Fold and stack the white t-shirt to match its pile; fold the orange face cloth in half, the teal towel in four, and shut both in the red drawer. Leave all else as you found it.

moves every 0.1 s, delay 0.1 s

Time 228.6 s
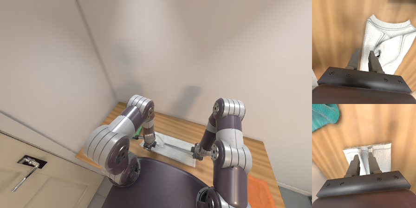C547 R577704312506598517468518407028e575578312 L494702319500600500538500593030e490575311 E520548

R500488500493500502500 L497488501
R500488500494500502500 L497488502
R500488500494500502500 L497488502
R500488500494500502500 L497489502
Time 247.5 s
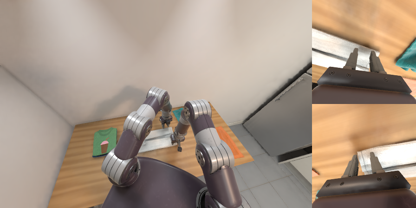C547 R543710333499600507402500481036e546584314 L524704366502600491591502542036e506588338 E520548

R495499503501498500500 L493499502501498500500 B498501490
R495500503501498500500 L493499501501498500500 B498501491
R496499502 L495499500500498500500 B499501493
R497499501500499500500 L496499500 B499501494
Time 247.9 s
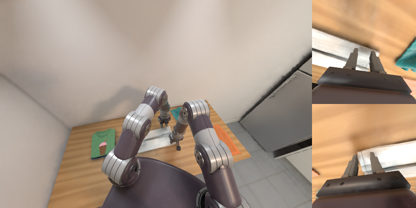C547 R540710335498600507402500478036e545585314 L521704367503600492589501545036e504588339 E520548

L497499500 B499500495
R499500500500499500500 L498499500
hold
R500499499
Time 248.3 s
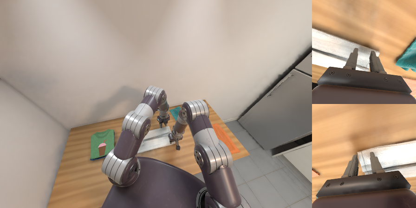C547 R540710335498600507403500477036e544585314 L520704367503600492589501545036e503588339 E520548

hold
hold
R500500499 L504500499
R500501499501500500500 L508502499500501500500
R500502499 L513503499500502500500
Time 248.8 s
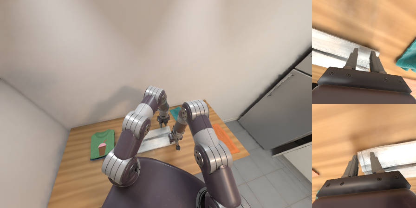C547 R540710335498600507403500477036e544585314 L521705367503600492589501545036e504589339 E520548

R500502499502499500500 L515504500500503500500
R500502500 L517504501501503500500
R500502499502499500500 L516505499501503500500
R500503498502499501500 L514508499
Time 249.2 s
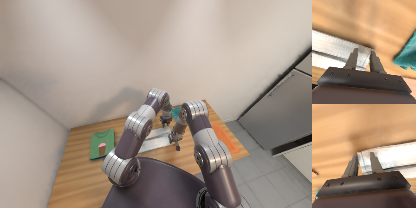C547 R540711335498600510403500476036e544586314 L528707368502600492591501541036e508592338 E520548

R500503498 L510511499500501499500
R500502499501500500500 L506511499
R500501499501500500500 L502509499
Re505506481 L500505498
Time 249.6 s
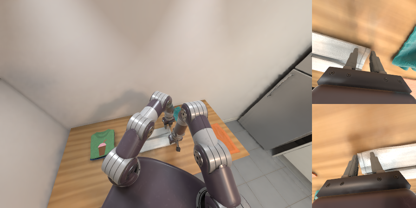C547 R540713335497599511403500475036e544587315 L531712368503600492592501540036e510597338 E520548

Re505505481
Re505505481
Re505505481
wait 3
R500500499 L500500499
R500501499 L500502499
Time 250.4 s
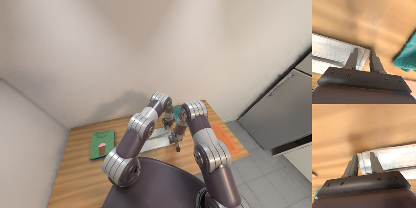C547 R540713335497599512403500475036e544587315 L531712368503600492592501540036e510598338 E520548

R500502499 L500503499
R500502500 L501502499
R500502500 L501502499
R500502499 L500503498
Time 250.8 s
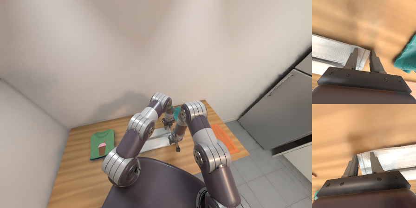C547 R540714335497599511403500475036e544588315 L531714368503600492592501540036e510599339 E520548

R500502499 L499503498
R500502499 L500502498
R500502499 L500502499
R500502499
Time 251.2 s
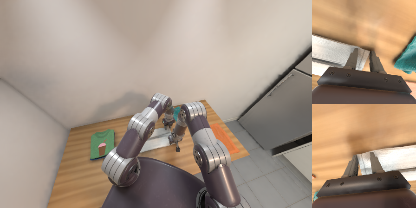C547 R540715335497599512403500475036e544589316 L531715368503600492592501540036e510600339 E520548

hold
R500502499500500500494 L500503498500500500495
L499503498
R499502499500500500490 L498502498500500500494
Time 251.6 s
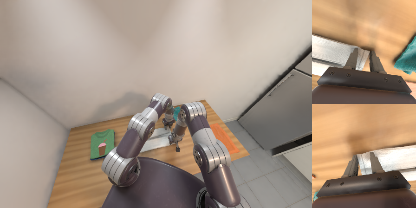C547 R540715336497599512403500475036e544589316 L531715368502600492592501540032e511600339 E520548

R498502499
R498502499500500500490 L498502499500500499495
R498502498500499500495
R498502498500499500490 L498502498500500500495
